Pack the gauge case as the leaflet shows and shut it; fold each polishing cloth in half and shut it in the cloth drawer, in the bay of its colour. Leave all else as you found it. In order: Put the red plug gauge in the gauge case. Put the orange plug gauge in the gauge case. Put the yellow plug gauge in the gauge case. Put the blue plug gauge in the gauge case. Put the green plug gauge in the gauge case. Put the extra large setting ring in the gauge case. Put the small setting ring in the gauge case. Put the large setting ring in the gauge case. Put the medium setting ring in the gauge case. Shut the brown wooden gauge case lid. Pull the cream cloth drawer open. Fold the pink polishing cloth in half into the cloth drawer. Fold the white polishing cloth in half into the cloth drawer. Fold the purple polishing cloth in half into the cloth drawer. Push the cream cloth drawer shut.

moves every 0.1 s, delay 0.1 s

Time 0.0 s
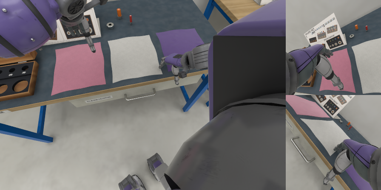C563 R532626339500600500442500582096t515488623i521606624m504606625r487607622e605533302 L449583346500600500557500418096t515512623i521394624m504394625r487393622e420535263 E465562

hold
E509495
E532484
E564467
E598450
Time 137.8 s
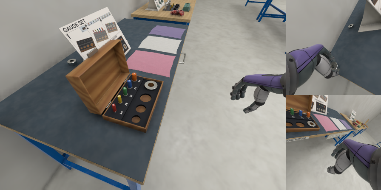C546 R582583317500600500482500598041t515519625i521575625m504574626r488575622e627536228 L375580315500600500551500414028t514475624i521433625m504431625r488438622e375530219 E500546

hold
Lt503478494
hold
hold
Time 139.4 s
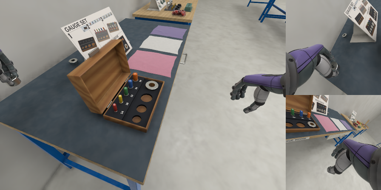C546 R582583317500600500482500598041t515519625i521575625m504574626r488575622e628535229 L397565329501600500547500412027t515475624i521433625m504431625r488438622e377532237 E500546

L534477521500502501500e514495538
L535476521500502501500e516491537
L535478518500502500500
L537482515
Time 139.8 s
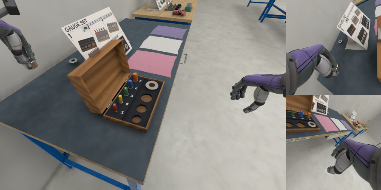C546 R582583317500600500482500598041t515519625i521575625m504574626r488575622e628536230 L412556338500600500544500410027t515475624i521433625m504431625r488438622e383531253 E500546

L540487508
L542492501500499500500
L545496495500498500500
L546498492500497500500
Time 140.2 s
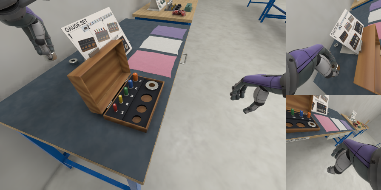C546 R582583317500600500482500598041t515519625i521575625m504574626r488575622e628536230 L429551341500600500545500411027t515475624i521433625m504431625r488438622e390529265 E500546

L545499492500497500500e521493523
L545499492500497500500e521488521
L546499492500497500500e523481520
L546499493e525473518
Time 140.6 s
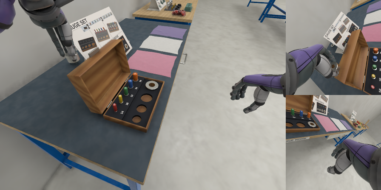C546 R582583317500600500482500598041t515519625i521575625m504574626r488575622e628535229 L449550337500600500549500413027t515475624i521433625m504431625r488438622e399526275 E500546

Re500498501 L546500492500498500500t503478494m500509496e528469516
L545502491500497500500e530468514
L541507491499497500500e529474512
L537511491500498499500e528479510
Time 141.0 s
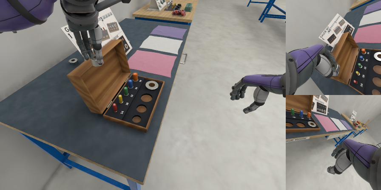C546 R582583317500600500482500598041t515519625i521575625m504574626r488575622e628535230 L469551334499600500552501415027t516475624i521433625m504432625r488438622e411514282 E500546

L530521490500498500500e524494511
L524527490500498500500e520506512
L521535490e517513512
L518537490500499499500
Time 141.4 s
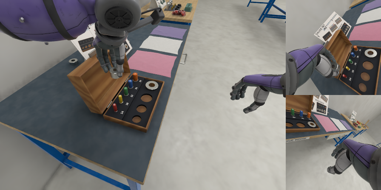C546 R582583317500600500482500598041t515519625i521575625m504574626r488575622e628535230 L481562330499600500555501416027t517475624i521433625m504432625r488438622e422510288 E500546

L518539489
L519540489500498500500
L519540489
L517540489500499500500e521521509
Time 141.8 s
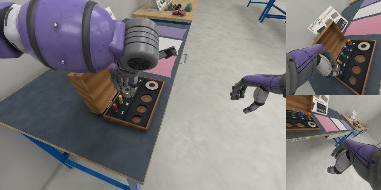C546 R582583317500600500482500598041t515519625i521575625m504574626r488575622e628535230 L489579325500600500557500418027t517475624i521433625m504432625r488438622e429519293 E500546

L514542490500499500500e517521507
L509540493e514522505
L505538496t500478493e510522503
L501536497e504522501
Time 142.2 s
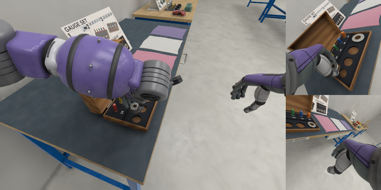C546 R582582317500600500482500598041t515519625i521575625m504574626r488575622e628535229 L495596322499600500558500418027t517475624i521433625m504432625r488438622e436527296 E500546

L500524499500500499500e503514500
L501515500
hold
L500501500
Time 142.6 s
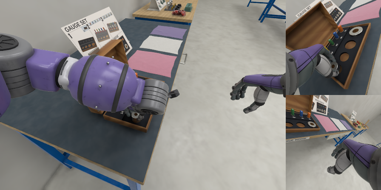C546 R582583317500600500482500598041t515519625i521575625m504574626r488575622e628535229 L495606321500600500558500418027t516475624i521433625m504432625r488438622e438535296 E500546

hold
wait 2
L501501500
L501502499
L501503499
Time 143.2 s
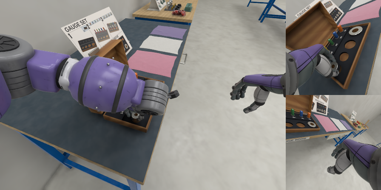C546 R582583317500600500482500598041t515519625i521575625m504574626r488575622e628535229 L495607321500600500558500418027t516475624i521433625m504432625r488438622e438535296 E500546

L500503500
L500503500
L500502500
L500502500
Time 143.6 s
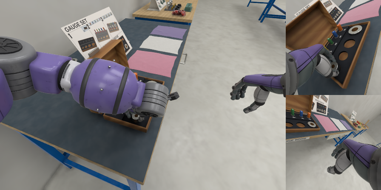C546 R582583317500600500482500598041t515519625i521575625m504574626r488575622e628535229 L495608321500600500558500418027t516475624i521433625m504432625r488438622e438536296 E500546

L500502500
L500502500
L500502500
L500502500
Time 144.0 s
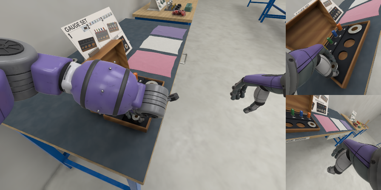C546 R582583317500600500482500598041t515519625i521575625m504574626r488575622e628535229 L495609321500600500558500418027t516475624i521433625m504432625r488438622e439537296 E500546

L500502500
L500503500
L500503500
L500500500
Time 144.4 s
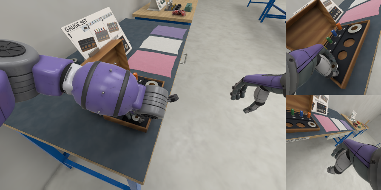C546 R582583317500600500482500598041t515519625i521575625m504574626r488575622e628535230 L495610321500600500558500418027t516475624i521433625m504432625r488438622e439537296 E500546

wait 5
Lt501480495i499512497m501508497
Lt500491498i500505499m500504499
Lt500501500i500499500m500499500
Lr500499500
Lt500501500i500498500m500498500r500498500
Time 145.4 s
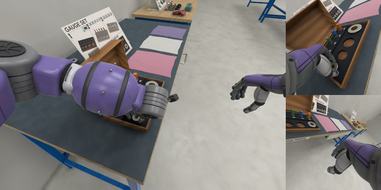C546 R582583317500600500482500598041t515519625i521575625m504574626r488575622e628535230 L495610321500600500558500418029t515476624i521432625m504431625r488438622e439537296 E500546

Lt500502500i500498500m500498500r500497500
Lt500503500i500496500m500496500r500495500
Lt500508500i500491500m500493500r500487500
Li500493500m500495500r500487500
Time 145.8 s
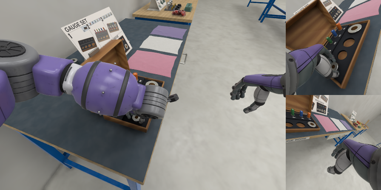C546 R582583317500600500482500598041t515519625i521575625m504574626r488575622e628535230 L495610321500600500558500418034t515478624i521430625m504428625r488435622e439537296 E500546

Lt500504500i500494500
Li499497500
hold
Li499500500
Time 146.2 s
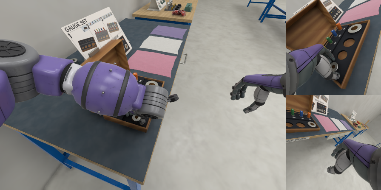C546 R582583317500600500482500598041t515519625i521575625m504574626r488575622e628535230 L495610321500600500558500418047t515484624i521421625m504423625r488422622e439537296 E500546

Li500501500m500499500
hold
L500497500
L500492500
L500482500
L500471501
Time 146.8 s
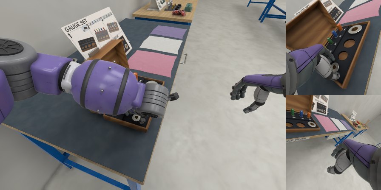C546 R582583317500600500482500598041t515519625i521575625m504574626r488575622e628535229 L495608321500600500558500418047t515484624i521422625m504422625r488422622e439537296 E500546

L497463503
L493458505e489473497
L489456507500501501500e485470495
L486456507500502501500e481472493
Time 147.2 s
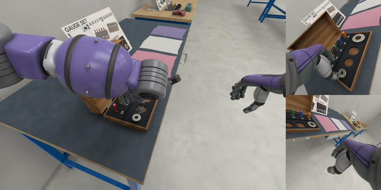C546 R582583317500600500482500598041t515519625i521575625m504574626r488575622e628535230 L493592323500600500558500418047t515484624i521422625m504422625r488422622e435529295 E500546

L484457508499502500500e482477492
L485456508499502500500e482478491
L486456509500503500500e485478490
L486457511e485477489
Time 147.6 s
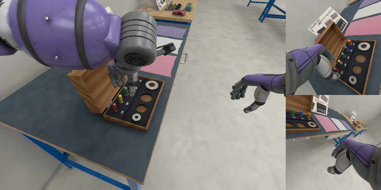C546 R582583317500600500482500598041t515519625i521575625m504574626r488575622e628535230 L487572326500600500555500416047t515484624i521422625m504422625r488422622e428518292 E500546

L484461511500502501500
L481462511500502501500
L476468511500503500500
L471478511500503500500
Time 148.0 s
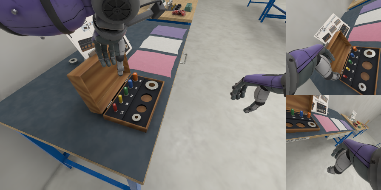C546 R582583317500600500482500598041t515519625i521575625m504574626r488575622e628535229 L479555331499600500552500414047t515484624i521422625m504422625r488422622e421509287 E500546

L465489511500503500500
L459496512500503500500e469503481
L457500511500503500500
L455499512500503500500
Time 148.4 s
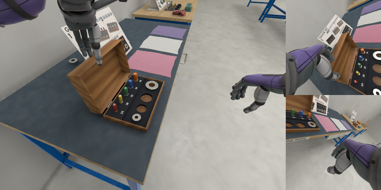C546 R582583317500600500482500598041t515519625i521575625m504574626r488575622e628535229 L463551335500600500548500412047t515484624i521422625m504422625r488422622e410509280 E500546

L455500511500503500500
L454500511500503500500
L455500511501503500500e478505478
L454499512501503500500e481506480
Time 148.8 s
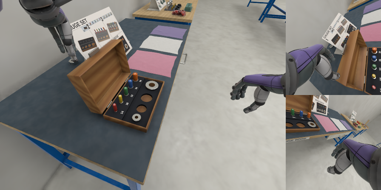C546 R582583317500600500482500598041t515519625i521575625m504574626r488575622e628535229 L444551340500600499543500410047t515484624i521422625m504422625r488422622e398513271 E500546

L455501512500503500500e484509483
L456506512500503500500e486509484
L457511512500503500500
L460515511
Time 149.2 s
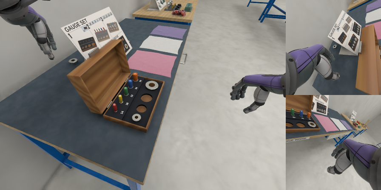C546 R582583317500600500482500598041t515519625i521575625m504574626r488575622e628535229 L424552345500600499539499408047t515484624i521422625m504422625r488422622e390516263 E500546

L461521509501501501500
L461525508501501501500
L463526508500501500500
L464526509500501500500
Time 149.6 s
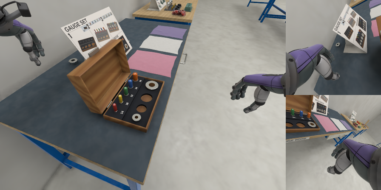C546 R582582317500600500482500598041t515519625i521575625m504574626r488575622e628535229 L407561349499600500537500407047t515484624i521422625m504422625r488422622e386522258 E500546

L464526509e496506495
L463526508501501500500
L462526509501501500500
L464527509500501500500
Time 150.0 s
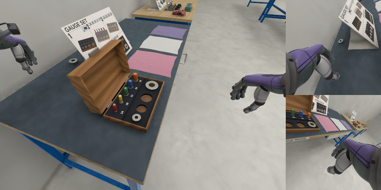C546 R582583317500600500482500598041t515519625i521575625m504574626r488575622e628535229 L391573353500600500535500406047t515484624i521422625m504422625r488422622e385526256 E500546

L465528510500501500500
L465528510501501500500
L464529509501501500500
L466529508501502501500
